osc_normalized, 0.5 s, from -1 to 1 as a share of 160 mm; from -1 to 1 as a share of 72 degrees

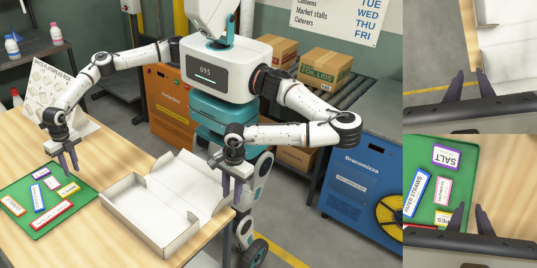R 594 -319 856, 0 0 -100, -100 -7 0, 30. L 333 281 922, 0 0 -100, -2 -100 0, 35. Base. Camera 988 764 1784, -59 -55 -59, -68 74 -2

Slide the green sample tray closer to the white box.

[0.009, -0.034, -0.104, -0.005, -0.001, 0.000, 1.00, 0.000, 0.000, 0.000, 0.000, 0.000, 0.000, 0.45, 0.000, 0.000, 0.000]
